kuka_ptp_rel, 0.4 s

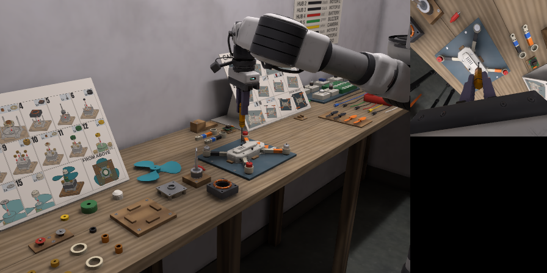R joints -67 108 88 114 73 84 -114, 679 62 151, 0 0 -100, 92 -39 0, 17. Torso joints 607. Base. Camera -33 947 504, 65 -67 -36, -71 -70 0

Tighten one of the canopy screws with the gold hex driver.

PTP_REL {A1 0.08, A2 -1.55, A3 -1.16, A4 0.05, A5 1.12, A6 1.67, A7 -20.12}
GRIP(7.6)
